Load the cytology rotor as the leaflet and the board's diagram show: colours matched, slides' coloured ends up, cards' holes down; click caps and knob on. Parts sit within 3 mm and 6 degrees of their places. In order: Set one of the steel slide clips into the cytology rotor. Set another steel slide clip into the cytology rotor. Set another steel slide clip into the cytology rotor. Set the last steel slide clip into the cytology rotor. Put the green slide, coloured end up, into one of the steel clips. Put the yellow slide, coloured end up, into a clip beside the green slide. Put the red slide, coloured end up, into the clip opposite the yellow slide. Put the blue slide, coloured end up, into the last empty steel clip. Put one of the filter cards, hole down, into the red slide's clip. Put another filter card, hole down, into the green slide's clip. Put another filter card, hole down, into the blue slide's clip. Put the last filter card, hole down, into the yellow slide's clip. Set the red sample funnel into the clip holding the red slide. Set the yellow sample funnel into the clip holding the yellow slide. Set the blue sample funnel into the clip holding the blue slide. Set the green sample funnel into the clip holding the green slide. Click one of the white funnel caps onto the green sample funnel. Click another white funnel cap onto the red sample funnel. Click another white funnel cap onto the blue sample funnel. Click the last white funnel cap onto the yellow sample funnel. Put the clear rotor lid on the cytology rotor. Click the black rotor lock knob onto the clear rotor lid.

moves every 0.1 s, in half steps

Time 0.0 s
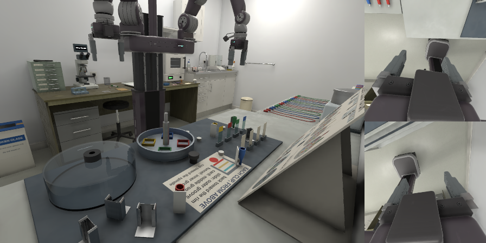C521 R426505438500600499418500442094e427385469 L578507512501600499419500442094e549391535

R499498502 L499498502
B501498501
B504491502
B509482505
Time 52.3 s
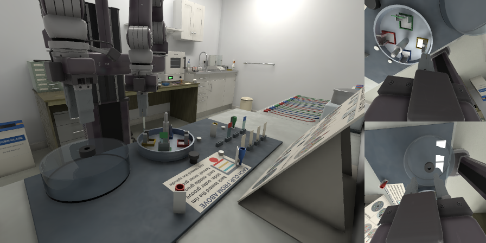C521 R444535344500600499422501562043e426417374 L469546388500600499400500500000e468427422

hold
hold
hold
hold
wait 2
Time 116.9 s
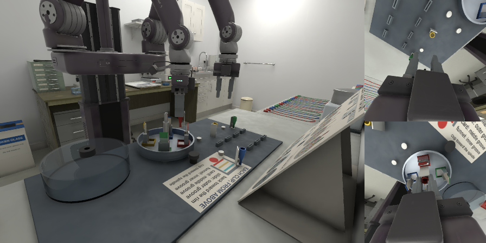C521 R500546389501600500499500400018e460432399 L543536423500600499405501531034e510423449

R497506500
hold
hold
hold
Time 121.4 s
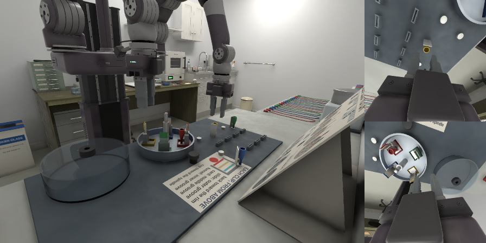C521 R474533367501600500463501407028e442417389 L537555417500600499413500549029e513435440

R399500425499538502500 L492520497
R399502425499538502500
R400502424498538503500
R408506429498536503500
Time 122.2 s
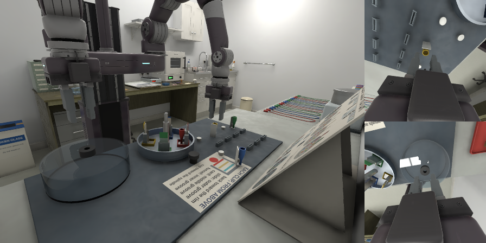C521 R444535344501600500430500428028e425417374 L537556417500600499413501550029e513437439

R499498502
hold
hold
hold
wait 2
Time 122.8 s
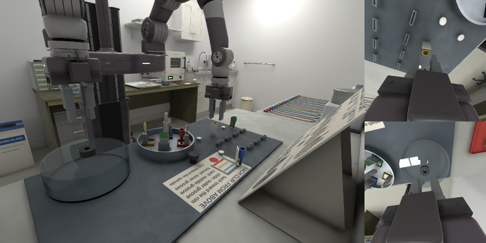C521 R444535344500600500430500428028e426417374 L537556417500600499413501550029e513437439

L499514502
R499498502500502500500 L499530502
L499534502498500499500
L499530502
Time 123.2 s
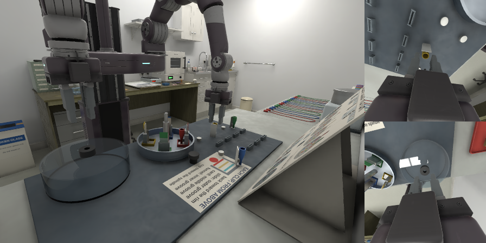C521 R444535344500600500430500429028e426417374 L537561417500600498413501550029e515441438

L499518502
hold
hold
hold
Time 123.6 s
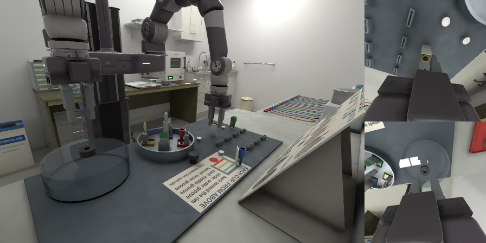C521 R444535344500600500430500429028e426417374 L537564417501600498413502550029e515443438

L499498502500500500485
hold
hold
hold
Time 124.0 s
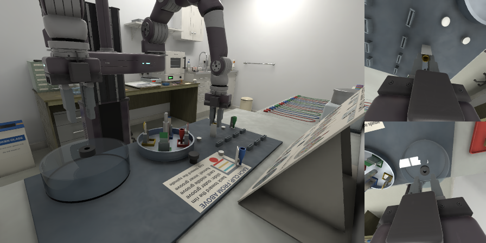C521 R444535344500600500430500429028e426417374 L537564417501600498413501550018e515443438

L494484498500502500500
L486460495500506500496
L466440486500518500500
L438428473500532500500
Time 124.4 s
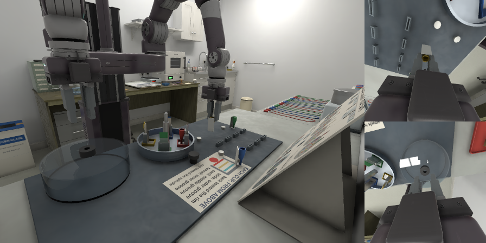C521 R445535344500600500430500429028e426417374 L532555414501600498418502557018e511437438

L416424462500542500500
L404424456502548501500
L400424454502550501500
L398424454502552501500
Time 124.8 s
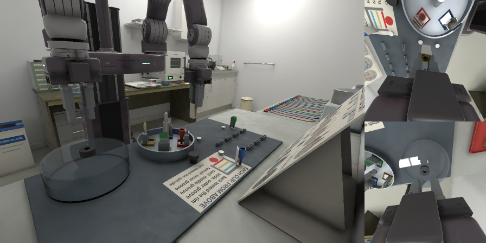C521 R444535344500600500430500429028e426417374 L512539405502600498442502582018e495423436

L399426455500552503500
L399426455500552503500
L396438453500552503500
L392462452500554503500
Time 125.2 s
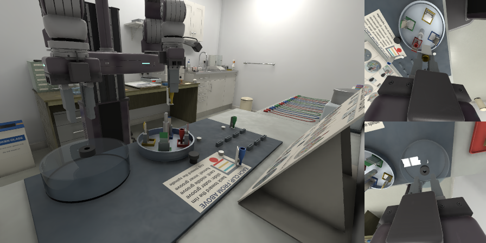C521 R444535344500600500430500429028e426417374 L490525394501600499477502597018e480414437

L404510456500548503500
L430568467500536503500
L460602484499522502500
L482604494
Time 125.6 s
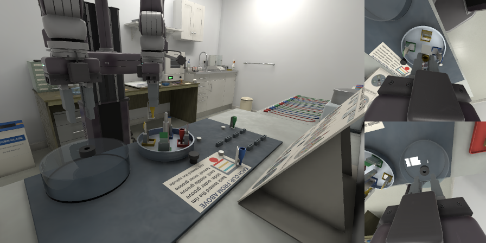C521 R444535343500600500430500429028e426417374 L477539388500600500500500600018e473422428

L493576503
L497536505
hold
L500498503500502500500
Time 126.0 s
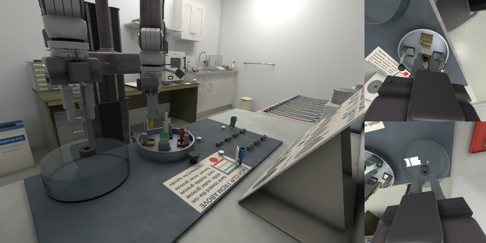C521 R444535344500600500430500429028e426417374 L477547388500600499500501600018e473429424

L500498503
hold
L497504500
L492510501
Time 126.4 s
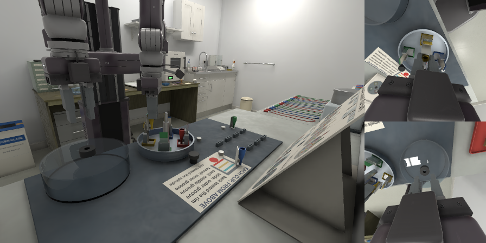C521 R444535343500600500430500429028e426417374 L477547388500600499501501600018e473430423

L490512503
L495512504
L499514502
L500514503
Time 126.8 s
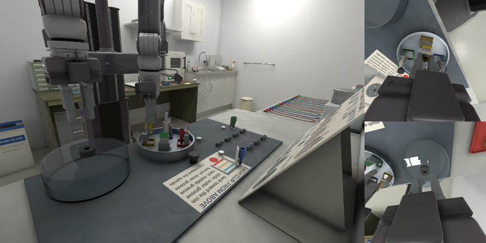C521 R444535343500600500430500429028e426417374 L476551388500600499501501600018e472432422

L500510503
hold
hold
hold
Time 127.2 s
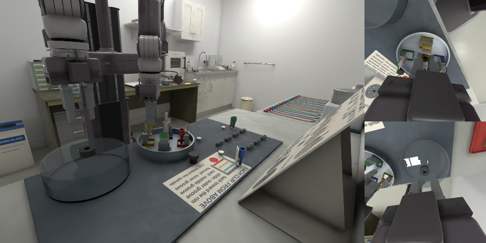C521 R444535343500600500430500429028e426417374 L476552388500600499501501600018e472433421

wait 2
L500498503
L502498504
hold
L500498503
hold
L499500502
